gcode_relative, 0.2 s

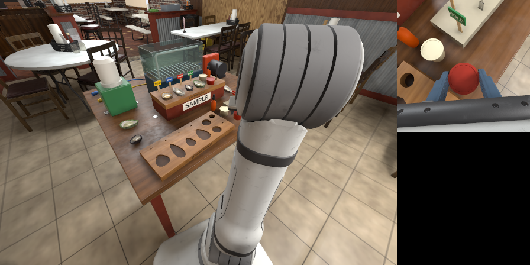R 470 -313 72, 47 -32 -82, -57 -82 0, 50. Base. Camera -1 115 498, 67 -31 -68, -42 -91 0

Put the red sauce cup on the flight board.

G91 G1 X-8.8 Y43.0 Z4.4 A-0.1 B0.1 C2.4 S48.1
